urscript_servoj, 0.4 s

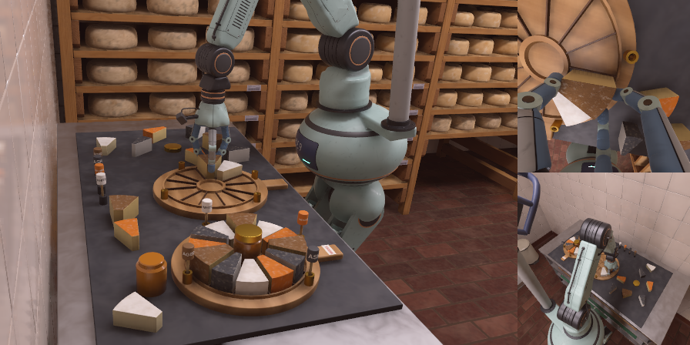R joints -14 29 121 -4 23 119, 393 99 869, 1 0 -100, -20 -98 0, 58, tips 0 -71 148, 18 9 148, -18 9 147. Torso joints 293. Base. Camera 723 1294 1359, -34 -86 -39, -94 33 8
servoj([-0.2375, 0.5101, 2.1057, -0.0756, 0.4076, 2.0790])
rq_move(150)
set_thumb([0.000, -0.071, 0.148])
set_index([0.018, 0.009, 0.148])
set_middle([-0.018, 0.009, 0.147])
set_torso([0.293])
set_base([0.000, 0.000, 0.0000])

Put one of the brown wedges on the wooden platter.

servoj([-0.2373, 0.5130, 2.1054, -0.0751, 0.4051, 2.0782])
rq_move(124)
set_thumb([0.000, -0.079, 0.146])
set_index([0.024, 0.013, 0.147])
set_middle([-0.025, 0.014, 0.147])
